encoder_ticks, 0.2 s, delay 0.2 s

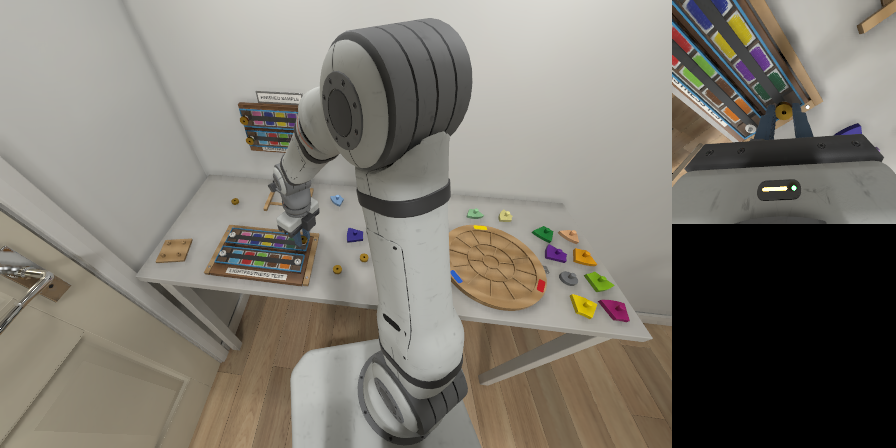R joints -23 18 122 0 39 159, 454 166 872, 1 0 -100, 69 -72 0, 23. Torso joints 415. Base. Camera 1 138 1444, 65 -10 -75, -15 -99 0
1788,2252,3438,2047,2496,3856,23,415,0,0,2048

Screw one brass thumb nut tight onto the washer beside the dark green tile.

1787,2254,3437,2046,2494,3926,14,415,0,0,2048
